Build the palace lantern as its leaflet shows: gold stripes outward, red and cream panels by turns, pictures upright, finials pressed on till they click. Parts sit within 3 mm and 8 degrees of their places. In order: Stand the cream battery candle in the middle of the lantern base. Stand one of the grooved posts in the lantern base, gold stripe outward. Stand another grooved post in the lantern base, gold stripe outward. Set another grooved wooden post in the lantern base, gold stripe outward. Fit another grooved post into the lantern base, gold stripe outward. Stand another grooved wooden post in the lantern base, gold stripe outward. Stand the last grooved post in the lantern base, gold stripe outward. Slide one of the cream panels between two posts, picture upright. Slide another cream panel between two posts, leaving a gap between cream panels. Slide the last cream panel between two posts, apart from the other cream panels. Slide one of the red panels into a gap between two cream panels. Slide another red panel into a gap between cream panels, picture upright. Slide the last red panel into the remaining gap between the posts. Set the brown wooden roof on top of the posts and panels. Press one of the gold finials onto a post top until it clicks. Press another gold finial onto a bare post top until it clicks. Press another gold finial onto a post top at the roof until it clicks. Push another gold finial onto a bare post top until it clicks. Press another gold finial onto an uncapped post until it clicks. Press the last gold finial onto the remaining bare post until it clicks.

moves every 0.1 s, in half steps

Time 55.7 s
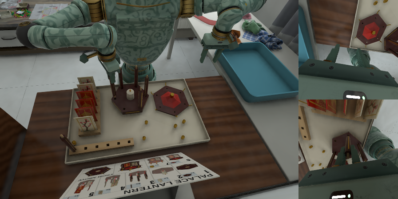C553 R467643377501600501446500584017e396600389 L575626399500600500401500488052e624576452

hold
R500500500
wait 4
R500506502
R498512502
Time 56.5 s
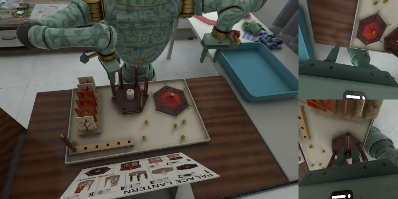C553 R467643377501600501446500584017e396600389 L575626399500600500401500489052e624576452

R498516500
R500516500
R500514500
R500512502
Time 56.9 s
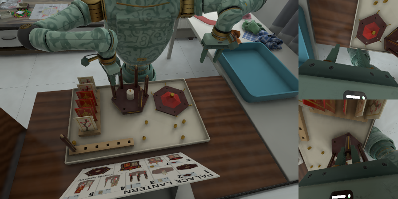C553 R467647377501600501446500584017e395602390 L575626399500600500401500489052e624576452

R500512502
R500512502
R500514500
R500514500
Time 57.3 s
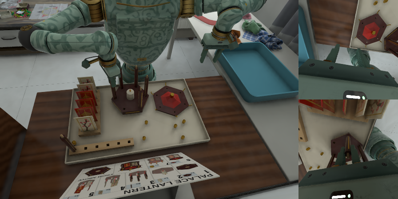C553 R467650377501600501446500584017e395603390 L575626399500600500401500489052e624576452

R500512500
hold
R498504500
hold
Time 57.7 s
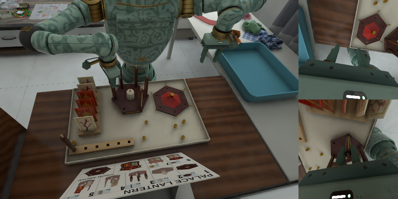C553 R467651377501600501446500584017e395604390 L575626399500600500401500488052e624576452

hold
hold
R500506500500500502515
hold
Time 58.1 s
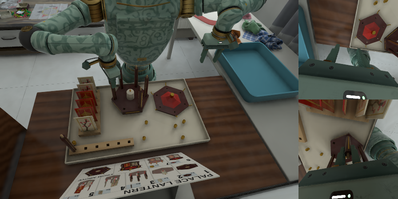C553 R467651377501600501446500584018e395604390 L575626399500600500401500488052e624576452

hold
hold
R500484502
R500458502
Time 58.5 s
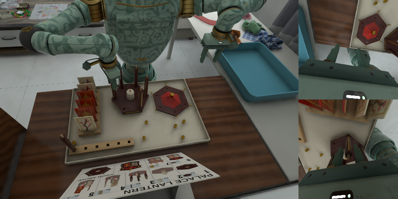C553 R467651377500600501446499584032e395604389 L575626399500600500401500489052e624576452

R500436500
R498426500500502500500
R491422483500512500504
R478422456500526500500
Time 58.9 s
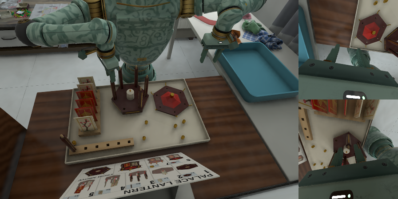C553 R466636375501600501449500586036e396596389 L575626399500600500401500488052e624576452

R464428429500544500500
R454438410500564500500
R449450397500574500500
R443464391500578502500
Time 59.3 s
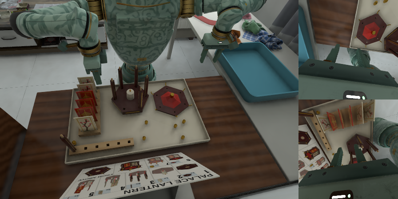C553 R457623358501600501488499599036e395589391 L575626399500600500401500489052e624576452

R442480386498580502500
R442496382498580502500
R442512382498580502500
R442528384498580502500
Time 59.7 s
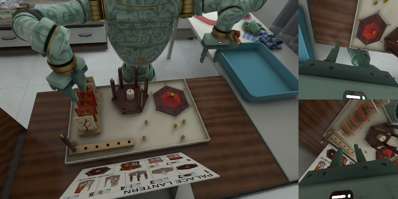C553 R445621334501600501543499590036e401587388 L575626399500600500401500488052e624576452

R443544391498576502500
R447560397500568502500
R457570416498554502500
R473572443498534502500
